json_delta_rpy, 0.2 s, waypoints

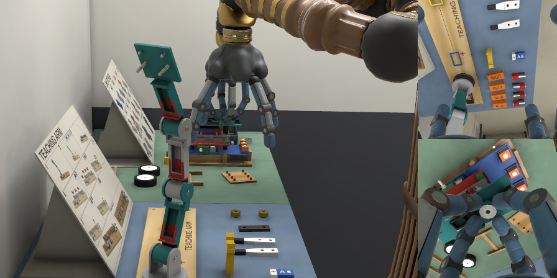R 494 -356 150, 0 0 -100, -27 96 0, 27, tips 0 -23 178, 24 -1 178, 0 23 179, -24 0 178. L 480 333 287, 0 0 -100, -78 -63 0, 195, tips 0 110 179, 110 0 179, 0 -110 179, -110 0 179. Base. Camera 506 1751 652, 2 -96 -27, -100 -2 2

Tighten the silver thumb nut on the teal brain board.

{"right": {"position": {"x": -0.3, "y": 0.3, "z": 2.9}, "rotation": {"roll": 0.0, "pitch": 0.1, "yaw": 18.0}, "thumb": {"thumb_x": 0.0, "thumb_y": 0.1, "thumb_z": 0.0}, "index": {"index_x": 1.0, "index_y": 0.0, "index_z": 0.0}, "middle": {"middle_x": 0.0, "middle_y": 0.6, "middle_z": 0.4}, "ring": {"ring_x": -0.1, "ring_y": 0.0, "ring_z": 0.5}}, "left": {"position": {"x": -0.3, "y": 0.1, "z": 0.0}}, "base": {"forward": 0.0, "left": -0.1, "turn_left": 0.0}}
